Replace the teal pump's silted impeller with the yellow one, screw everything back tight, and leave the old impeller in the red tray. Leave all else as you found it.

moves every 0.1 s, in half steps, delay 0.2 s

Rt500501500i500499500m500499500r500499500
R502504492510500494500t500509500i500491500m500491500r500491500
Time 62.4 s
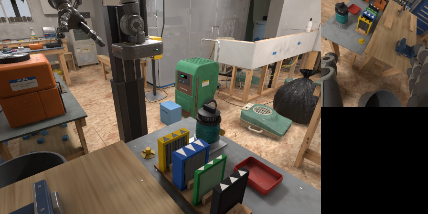C527 R415524461550559437442469425152t500408676i530590678m500590678r470590678e444421547

R508510480526502487500t500512500i500488500m500488500r500488500
R513514466544504481500t500511499i500489499m500489499r500489499
R519518458557506477500t500508499i500490499m500490499r500490499
R521522454563508475500t500507500i500489500m500489500r500489500
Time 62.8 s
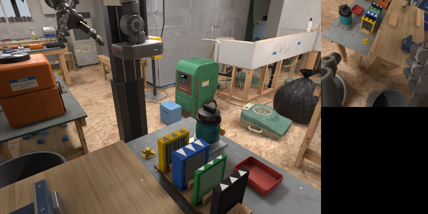C527 R416526457555565448438490422137t500418676i530578678m500578678r470578678e440422543

R527524451567510476500t500507500i500495500m500495500r500495500
R531524447572510480500t500507500i500495500m500495500r500495500
R535524445576512484500t500499500i500499500m500499500r500499500
R541526443578514490500t500504502i500494501m500494501r500494501
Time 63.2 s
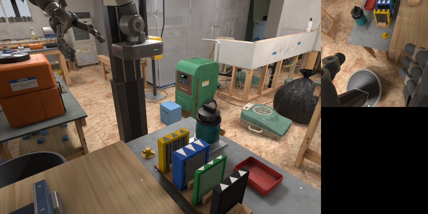C527 R422531447566572480436540434120t500426676i530570678m500570678r470570678e429428526

R547526441580514494500t500501499i500499500m500499500r500499500
R555526441582516500500t500504499
R563528439582516508500t500512500i500495500m500495500r500495500
R571528440580516516500t500501500i500500499m500500499r500500499
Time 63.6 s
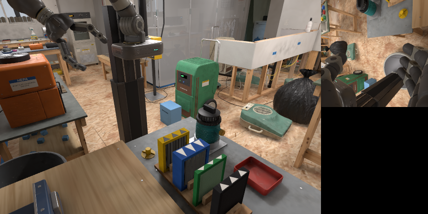C527 R432536435570570517434572478115t500428676i530567678m500567678r470567678e424443501

R583528440577518524500t500500499i500501500m500501500r500501500
R593526440575520530500t500497499
R601526444567522538500
R605524450555522543500
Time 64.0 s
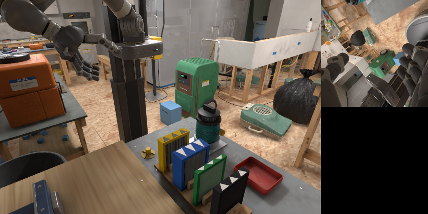C527 R449542422563560548423557529113t500431676i530567678m500567678r470567678e432464477

R609520461541520547500
R611522467531522549500
R613522473521524551500
R613522477511524552500
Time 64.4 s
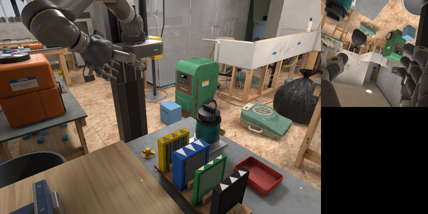C527 R472548412551562560418513556114t500431676i530568678m500568678r470568678e450479465

R612522485501524550500
R614526491491526548500
R612528495483528548500e617462545
R612530501479528546500
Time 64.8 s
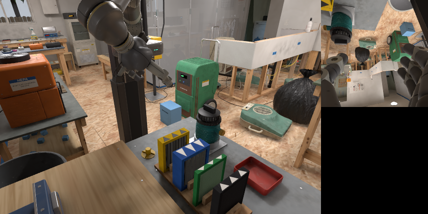C527 R497554408535576555431481570114t500431676i530568678m500568678r470568678e475480467

R610532507473530539500
R610536513469530535500
R606538516465528533500
R600542520465526529500
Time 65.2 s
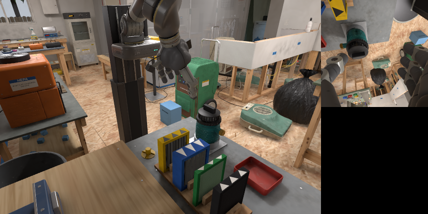C527 R522562409518592535456476587114t500430676i530568678m500568678r470568678e500473480

R595544524463524523500
R585542524466522519500
R564532520474518513500
R538522513482510508500
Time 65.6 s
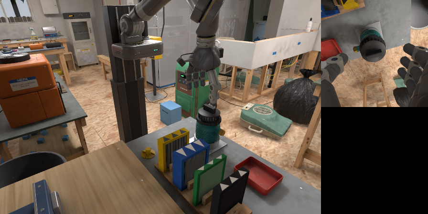C527 R543571413504600508476493597114t500430676i530568678m500568678r470568678e522472499

R514512504490504504500
hold
hold
R496510502t500504500i500496500m500496500r500496500
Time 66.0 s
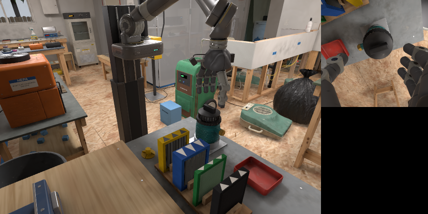C527 R548574414500600500481500598114t500430676i530568678m500568678r470568678e527473505

R494522504t500508500i500497500m500497500r500497500
R494542508502500500500t500503500
R492560512t500506500i500498500m500498500r500498500
R494566508t500513501i500493501m500493501r500493501
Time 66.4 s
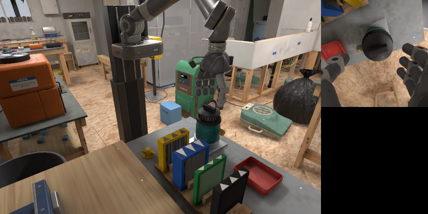C527 R547579415500600500481500598106t500435676i530565678m500565678r470565678e528474505

R496560504t500500501i500498500m500498500r500498500
R498546502t500507500i500494500m500494500r500494500
R498530502t500493499i500502499m500502499r500502499
R500512502
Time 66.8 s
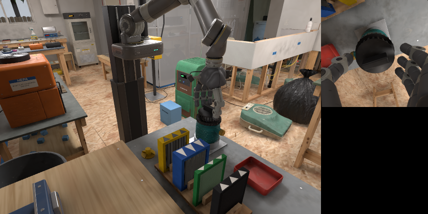C527 R546592416500600501481499598097t500440677i530561678m500561678r470561678e530480503

hold
R500500500t500496500i500502500m500502500r500502500
Rt500505500i500495500m500495500r500495500
Rt500514500i500487500m500487500r500487500
Rt500513500
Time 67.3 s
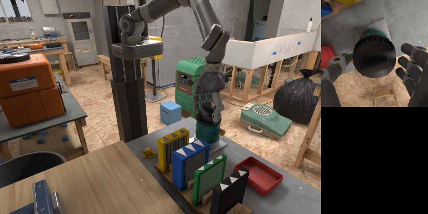C527 R546594417500600501481499598104t500435676i530563678m500563678r470563678e530480503

Ri500487500m500487500r500487500
Rt500493500i500500501m500499500r500500501
Rt500504500i500497500m500494500r500497500
Rt500517498i500492499m500488499r500492499
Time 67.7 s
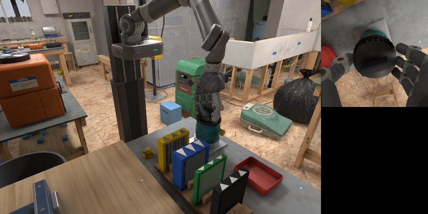C527 R546594417500600501481499598085t500445676i530549678m500553678r470549678e530480503

Rt500529496i500486498m500483498r500486498
hold
Rt500531494i500485498m500473497r500483498
Rm500472497
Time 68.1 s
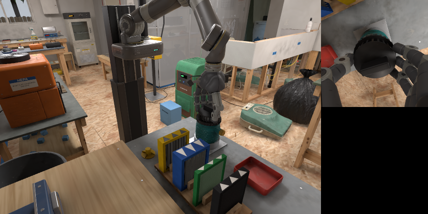C527 R546594416500600501481499598082t500448676i530543677m500553678r470544677e530481503

Rt500531494
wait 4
R502496500
hold
hold
R502496502498472500500
R500496502498444498500
